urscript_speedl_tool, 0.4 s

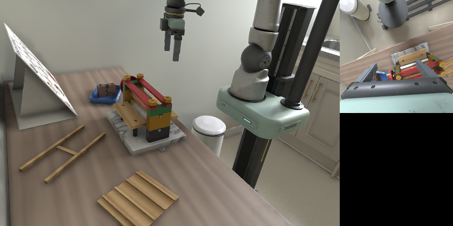R 26 256 872, 0 100 0, 26 0 -97, 110. Base. Camera 506, 4 50 86, 100 -8 0

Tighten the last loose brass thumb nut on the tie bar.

halt
